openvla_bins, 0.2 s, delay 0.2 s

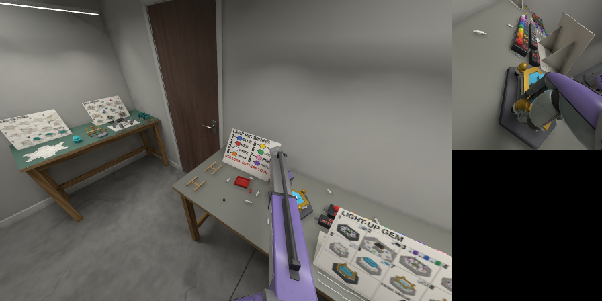R 400 223 1017, 0 82 58, 55 48 -68, 18, tips 16 31 121, 23 64 123, 6 63 122, -8 28 65, -17 31 56. Base. Camera 1703, 0 -82 -57

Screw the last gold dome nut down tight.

128 128 128 128 65 85 58 128 127 128 128 129 128 128 128 128 129 128 127 128 128 128 128 128 128
